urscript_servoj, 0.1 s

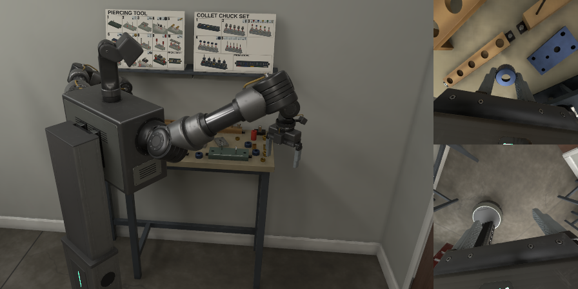R joints -33 131 31 111 -69 28 138, 454 -443 316, 0 0 -100, 0 -100 0, 110. L joints 91 65 -116 83 -58 -8 -81, 519 589 63, 18 15 -97, -15 -97 -18, 40. Torso joints 862. Base. Camera -646 -1125 1032, 65 60 -46, 68 -73 1
servoj([-0.5676, 2.2828, 0.5439, 1.9337, -1.2042, 0.4887, 2.4139]) # right
rq_move(0) # right
servoj([1.5861, 1.1273, -2.0164, 1.4422, -1.0157, -0.1397, -1.4189]) # left
rq_move(162) # left
set_torso([0.862])
set_base([0.000, 0.000, 0.0000])

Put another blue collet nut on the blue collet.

servoj([-0.5735, 2.2874, 0.5438, 1.9237, -1.2024, 0.4916, 2.4090]) # right
servoj([1.5999, 1.1896, -1.9630, 1.5983, -1.0291, -0.3034, -1.1504]) # left
rq_move(254) # left
set_base([0.000, 0.000, 0.0001])
